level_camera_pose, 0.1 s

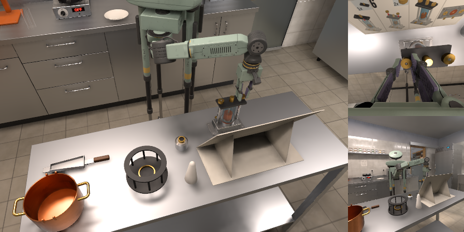R 298 696 805, 0 100 0, -98 0 -18, 24. Base. Camera 886, 0 72 70, 100 0 0
R575674451500600500402500482024 B500500500

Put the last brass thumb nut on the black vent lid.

R574674451500600500406500535018
